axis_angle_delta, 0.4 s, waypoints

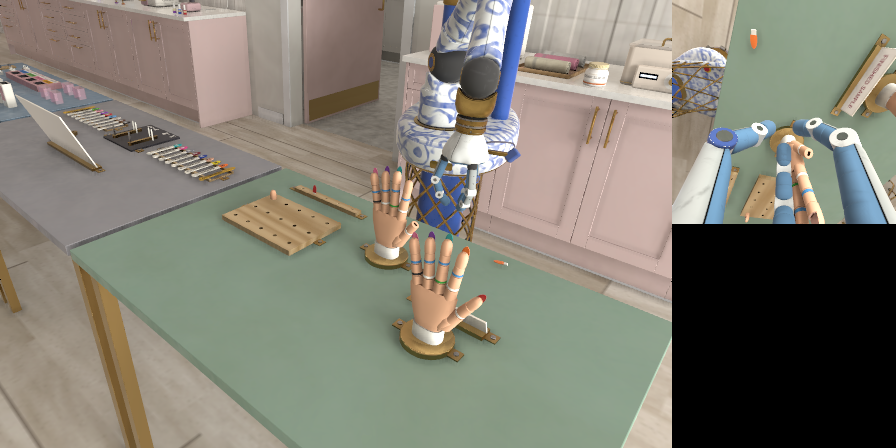R 512 118 160, 7 -3 -100, 88 -47 8, 24, tips 0 -20 147, 18 10 146, -17 10 146. Base. Camera 1477 210 622, -82 -31 -49, -36 93 2

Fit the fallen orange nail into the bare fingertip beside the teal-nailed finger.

position: -1.2 2.3 -2.4; rotation: 0.00 0.04 1.00 26.9; gripper: 2.4; index: 0.0 0.0 0.0; middle: 0.0 0.0 0.0
base: 0.0 0.0 0.0
